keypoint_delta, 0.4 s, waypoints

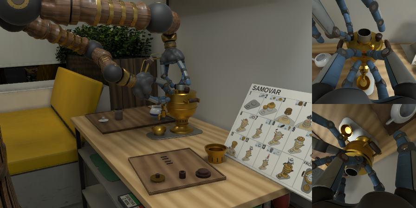R 89 224 1421, 10 98 -18, 89 0 46, 16, tips 0 -17 176, 116 0 177, -5 19 177, -116 0 177. L 39 256 1333, 81 44 40, 59 -64 -49, 30, tips 0 25 179, 24 0 178, 0 -25 179, -25 0 179. Base. Camera 451, -1 22 98, 100 4 0

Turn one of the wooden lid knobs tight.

R500498498497501497504501503t500498500i500500500m502502500r500500500 L502501502499501499498501499t500500500i502497502m500500500r500500500 B500500500
